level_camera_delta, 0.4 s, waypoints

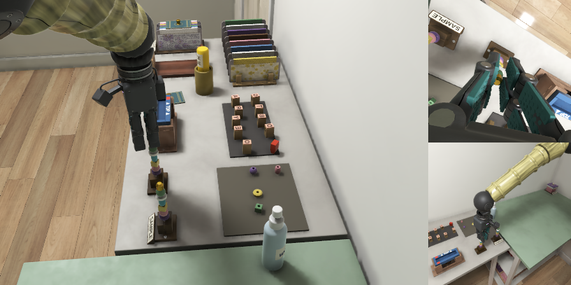R -154 552 699, 0 100 -1, -29 1 96, 12. Base. Camera 691, -2 63 78, 100 2 0

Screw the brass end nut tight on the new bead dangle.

R501501510501601500488 B500500500
